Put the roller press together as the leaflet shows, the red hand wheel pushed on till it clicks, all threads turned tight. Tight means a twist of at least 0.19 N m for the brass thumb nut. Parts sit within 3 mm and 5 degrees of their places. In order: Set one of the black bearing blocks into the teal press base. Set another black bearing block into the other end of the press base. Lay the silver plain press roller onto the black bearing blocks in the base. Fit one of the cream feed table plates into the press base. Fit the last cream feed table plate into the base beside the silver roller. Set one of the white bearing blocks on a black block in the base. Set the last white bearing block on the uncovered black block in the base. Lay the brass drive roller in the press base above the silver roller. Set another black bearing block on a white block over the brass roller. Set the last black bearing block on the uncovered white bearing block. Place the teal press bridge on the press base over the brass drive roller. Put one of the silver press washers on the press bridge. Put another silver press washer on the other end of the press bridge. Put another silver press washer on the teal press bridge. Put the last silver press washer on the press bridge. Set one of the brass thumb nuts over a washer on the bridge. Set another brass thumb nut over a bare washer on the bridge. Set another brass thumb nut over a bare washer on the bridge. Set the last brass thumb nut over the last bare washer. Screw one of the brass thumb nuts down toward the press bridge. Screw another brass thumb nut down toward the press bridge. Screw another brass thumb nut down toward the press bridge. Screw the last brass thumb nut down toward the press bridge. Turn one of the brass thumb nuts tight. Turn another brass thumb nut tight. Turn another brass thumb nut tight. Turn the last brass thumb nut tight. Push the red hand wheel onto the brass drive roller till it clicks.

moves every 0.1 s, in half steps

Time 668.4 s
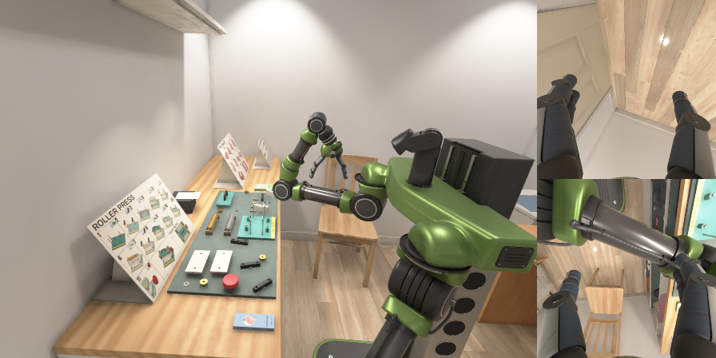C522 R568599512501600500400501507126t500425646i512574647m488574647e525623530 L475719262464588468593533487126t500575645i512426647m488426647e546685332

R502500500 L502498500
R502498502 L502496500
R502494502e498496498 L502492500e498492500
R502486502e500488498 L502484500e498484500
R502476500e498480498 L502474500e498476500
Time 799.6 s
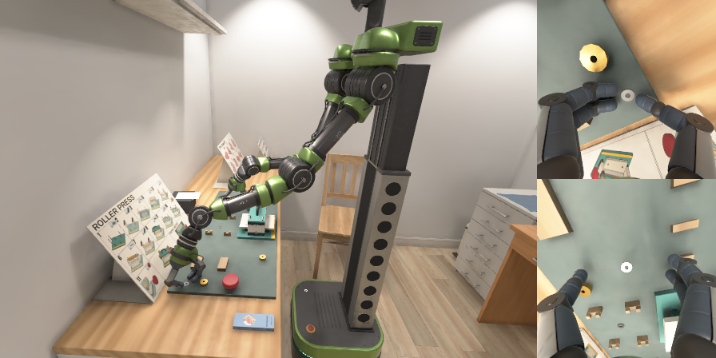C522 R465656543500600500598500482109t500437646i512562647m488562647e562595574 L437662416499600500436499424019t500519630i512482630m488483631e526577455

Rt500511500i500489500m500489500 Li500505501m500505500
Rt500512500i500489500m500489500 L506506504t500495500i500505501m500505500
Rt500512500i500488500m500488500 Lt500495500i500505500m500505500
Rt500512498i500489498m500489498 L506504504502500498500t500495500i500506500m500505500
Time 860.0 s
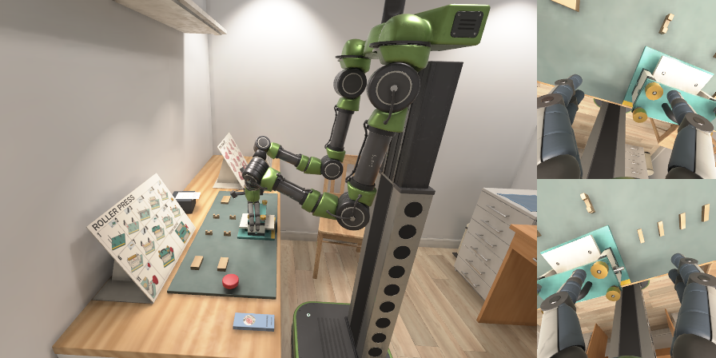C522 R490634530501600500528500596115t500434647i512566648m488566648e578599540 L487634475500600500480500598115t500566647i512434648m488434648e571598432

R497518482i500492499m500491499 L499518518t500491499i500509499m500509499
R496514486t500509499i500491499m500491499 L498514516t500490499i500510499m500510499
R486508504t500501500i500500499m500500499 L500508512t500499500i500502500m500501500
R479504525t500505500i500497500m500497500 L502504506t500495500i500505500m500504500
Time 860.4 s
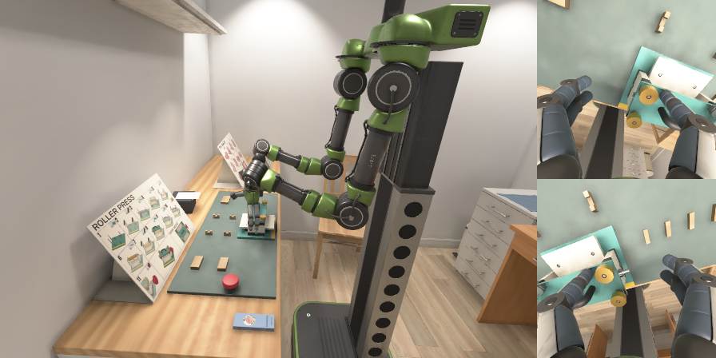C522 R489636527501600500528500596096t500443646i512557647m488556647e578599540 L487636478500600500480500598094t500556646i512445646m488444647e570598433

R481502543t500504500i500495500m500496500 L518502493t500499500i500501500m500501500
R496500552i500495500 L535500481t500495500i500504500m500504500
R517498548t500499500i500495500 L541500467t500498500
R537498539t500504500i500500501 L535498457t500498500
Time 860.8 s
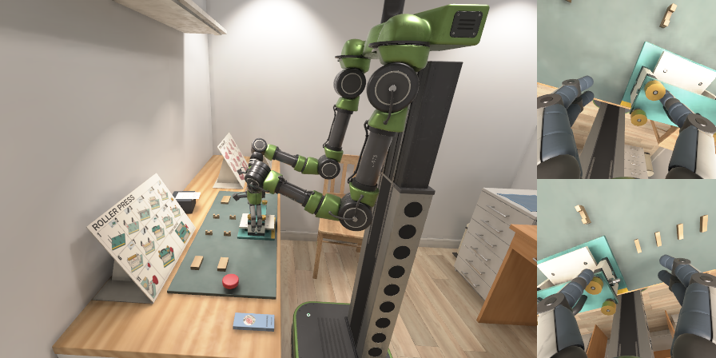C522 R486637534500600499528501596091t500444645i512552647m488552647e575598541 L490637476500600500480500598090t500555645i512448647m488447647e574599431

R551498517t500510501i500496501m500496501 L515498450t500493500i500504500m500504500
R560500494t500514500i500495500m500494500 L493498450t500487501i500507501m500506501
R555500468t500511500i500493500m500493500 L469498457
R531498451t500495499i500501499m500502499 L449498471500496502500t500497501i500498500m500499500
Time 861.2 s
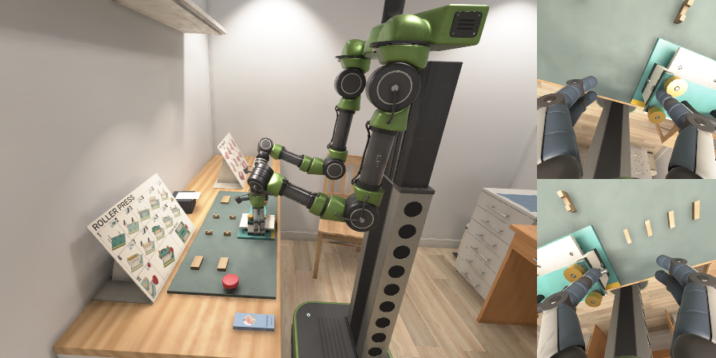C522 R494637536500600499529501596075t500456646i512548647m488547647e582599540 L491637470500600500482500598077t500547646i512453647m488452647e576599430

R498500448t500492500m500504500 L444500500
R477502455 L453500525t500507499
R459500473t500494500 L475500545t500507499
R450498493t500495500 L498498554t500508499
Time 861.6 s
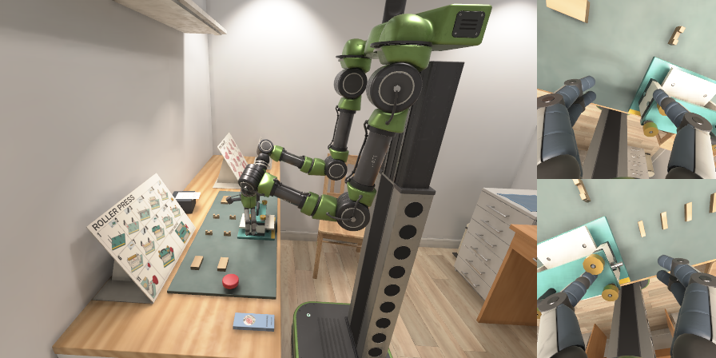C522 R494637529501600500528500596083t500450646i512550646m488550647e581599540 L484637469500600500480500598080t500546646i512450647m488449647e569598432

R454498517t500497500 L525498549t500509499
R467498537 L545498535
R489498546t500501500 L556498512t500504499
R511498548500500502500 L554498488
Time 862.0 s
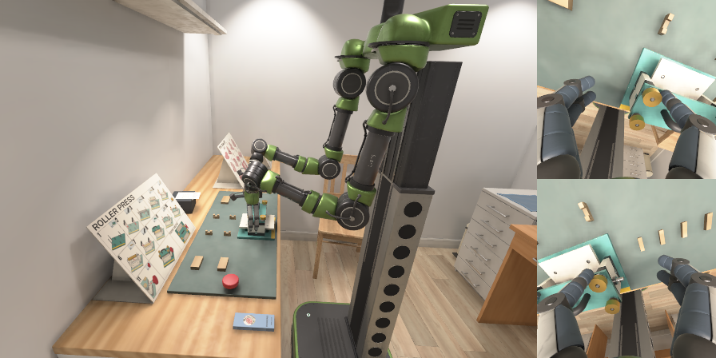C522 R486637531501600500528500596089t500445645i512550646m488550647e575598541 L486637476500600500480500598089t500555645i512449647m488449647e572599432

R531498537t500504500 L539500467t500498501
R549498523t500506500 L519500453t500496501
R556498498t500506500 L495500452t500495501
R557500474t500504500 L475498455t500492501
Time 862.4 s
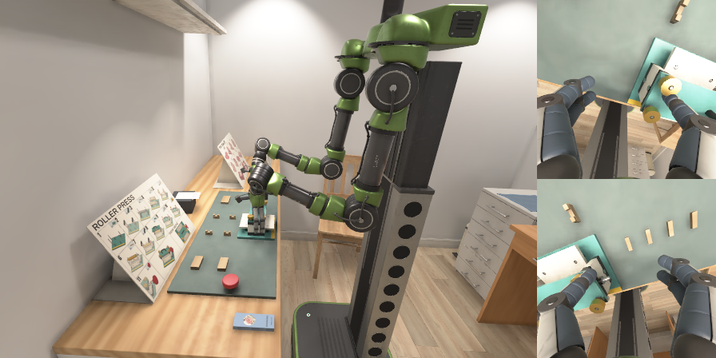C522 R491637538500600499530501595083t500450645i512551646m488551647e580599541 L492637472500600500481500598093t500560645i512449647m488449647e577599430

R535500453 L455498469t500490501
R508500444t500498500 L438498488t500490501
R479502451 L434500514t500493501
R457502465t500497500 L455502539
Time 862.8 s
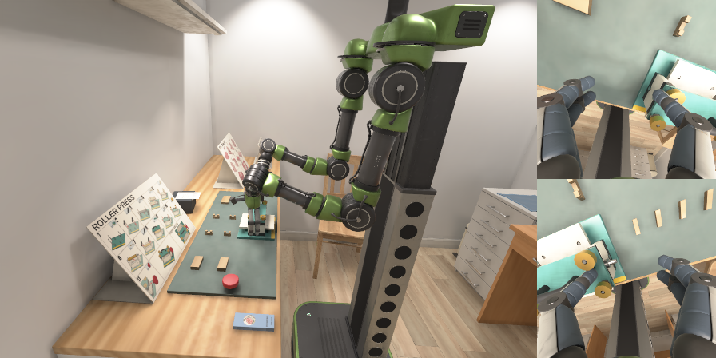C522 R495637530500600500528500596084t500450645i512551646m488551647e583599540 L486637468499600500482500598079t500545646i512449647m488449647e571599432

R450502489 L488500552500496500500t500504500
R454498513 L518498554t500506500
R471496535 L543496539t500508499
R487496546 L557498520t500508499
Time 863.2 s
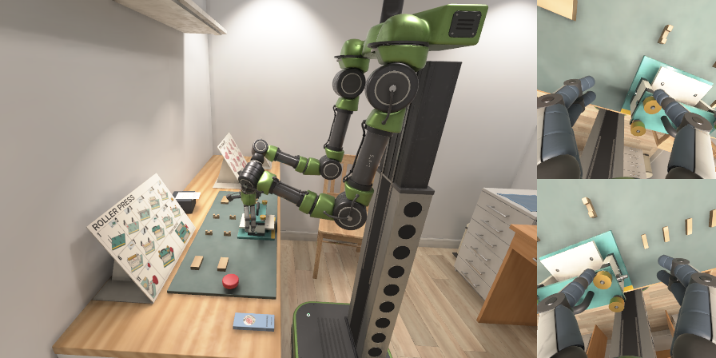C522 R487637530500600500528500596087t500447645i512551646m488551647e576599540 L484637476499600500479500598084t500550646i512449647m488449647e570598433

R509496548 L560498492t500504499
R529498541t500502501 L547500469
R545498523t500505501 L523500453
R556500502 L501500450t500497500
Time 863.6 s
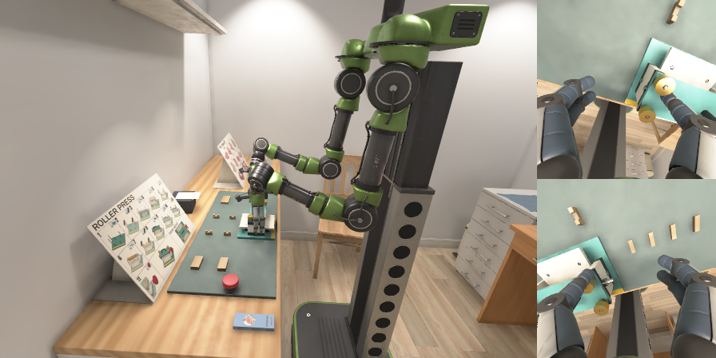C522 R488637537499600500530501596087t500446646i512551646m488551647e577599541 L492637474499600500480500598091t500558645i512449647m488449647e577599431

R557502476t500504500 L477498457
R543500459 L457498465t500492501
R512500448t500498500 L442498488t500492501
R484502448t500498500 L434498510t500494501
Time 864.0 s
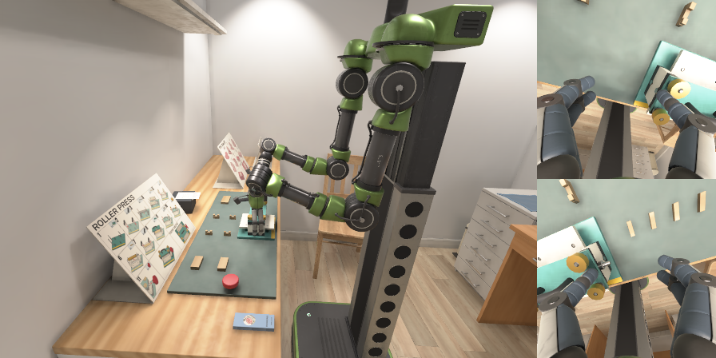C522 R496636533499600500528500596083t500450646i512551646m488551647e584599540 L490636468499600500483500598083t500549645i512449647m488449647e574599431

R461502463t500498500 L453502535
R451502483t500498500 L480500553t500504501
R454498509 L512498554t500506500
R463496529 L537496545t500508500
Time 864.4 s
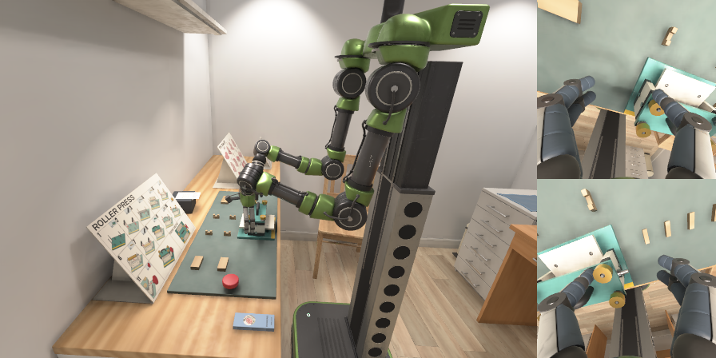C522 R490637528500600500528500596086t500448646i512551646m488551647e578599540 L483637472500600500480499598079t500546646i512449647m488449647e569598433

R483496545 L555498522t500508499
R503496550 L560498500
R525498547 L547500475
R543498541t500504500 L529500457
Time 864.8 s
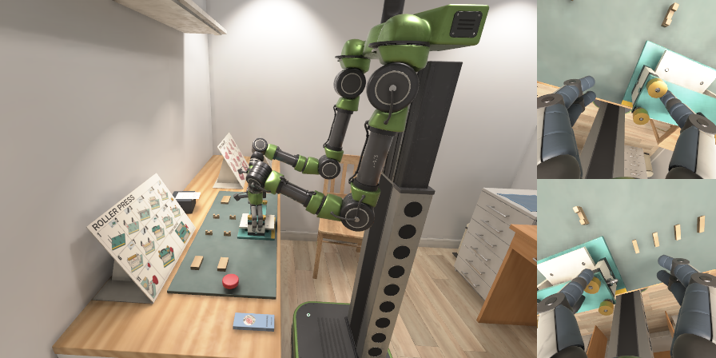C522 R487637535500600499529501596089t500444646i512551646m488551647e576599541 L491637475499600500480500598090t500556645i512449647m488449647e575599431

R557500522t500505500 L506500444t500497500
R564500496 L492498442t500495501
R549498471 L497498460t500492501
R531500455t500499500 L506498484t500493501
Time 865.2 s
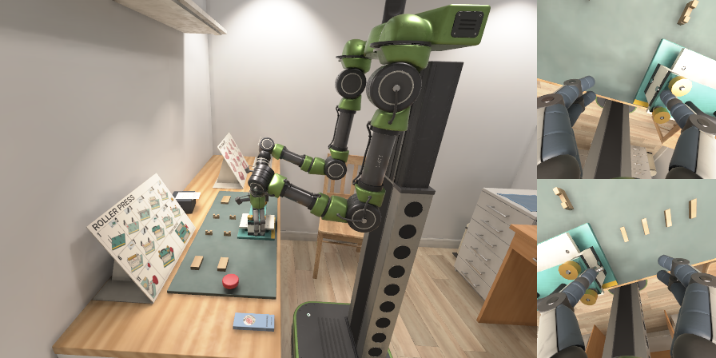C522 R496637537500600499528501596085t500449646i512551646m488551647e583599540 L492637468499600500481500598089t500555645i512449647m488449647e577599430

R515500462t500499500 L510500500t500494501
R507500478 Lt500499500
Lt500501500
hold
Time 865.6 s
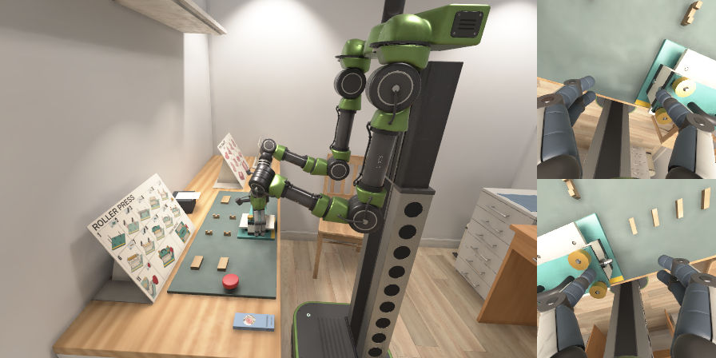C522 R497637532500600500528500596086t500448646i512551646m488551647e586599539 L493637468500600500480500598085t500551646i512449647m488449647e579599430

hold
hold
R516500514 L504500514
R531500527 L511500530
